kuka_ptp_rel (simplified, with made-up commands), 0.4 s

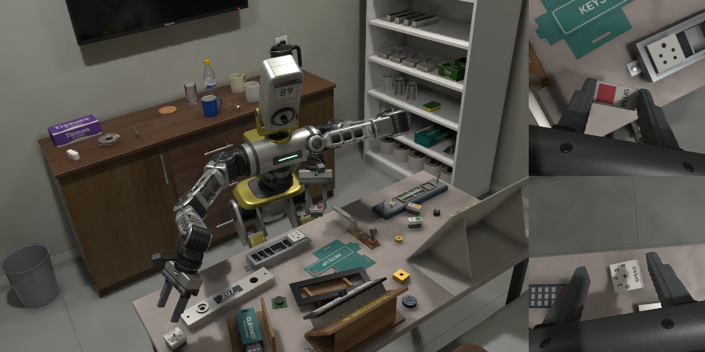R joints 90 44 -59 44 33 -96 -118, 579 -573 131, 16 -56 -81, -96 -27 0, 61. L joints 117 24 -88 128 -88 79 77, 332 -4 114, 38 -21 -90, -49 -87 0, 44. Torso joints 238. Base. Camera 1563 -636 1084, -80 30 -52, 39 91 -9

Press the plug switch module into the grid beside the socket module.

R: PTP_REL {A1 -0.13, A2 0.10, A3 0.03, A4 0.20, A5 0.03, A6 -0.01, A7 0.10}
L: PTP_REL {A1 -4.51, A2 -3.82, A3 1.20, A4 -7.61, A5 0.48, A6 -4.78, A7 -20.23}
L: GRIP(33.8)
SET_torso({t1 0.8})
